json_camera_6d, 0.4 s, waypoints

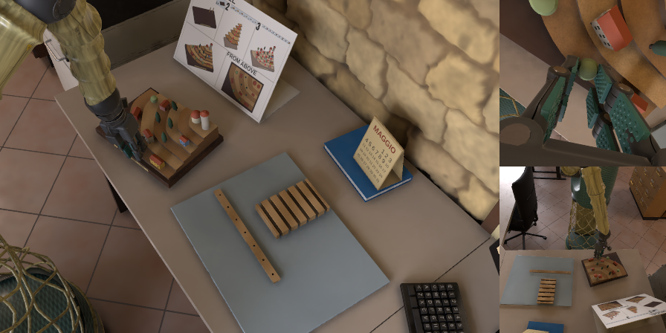R -327 -49 1465, 17 52 84, 93 19 -30, 22. Base. Camera 1217, 0 -59 -81
{"arm": {"position": [-0.327, -0.049, 1.465], "rotation": [0.316, -0.832, 0.457, 0.934, 0.187, -0.305], "gripper": 0.022}, "base": [0.000, 0.000, 0.000]}

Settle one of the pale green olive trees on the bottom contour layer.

{"arm": {"position": [-0.323, -0.048, 1.464], "rotation": [0.322, -0.833, 0.450, 0.944, 0.248, -0.217], "gripper": 0.000}, "base": [0.000, 0.000, 0.000]}
